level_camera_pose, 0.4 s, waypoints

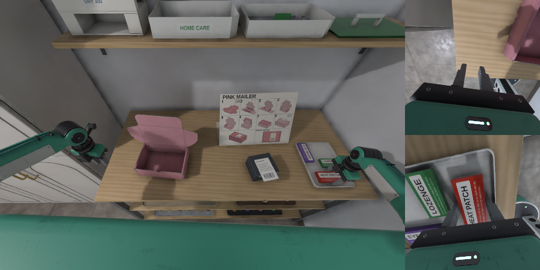R 662 760 319, 0 100 0, 0 0 -100, 59. L -455 631 334, 0 100 -1, 99 0 -12, 28. Base. Head 2 52. Camera 779, 0 79 61, 100 0 0
R666690330500600500500500400059 L386658334500600499599500488028 B500500500 E500500

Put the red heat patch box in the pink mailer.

R666690330500600500500500400055
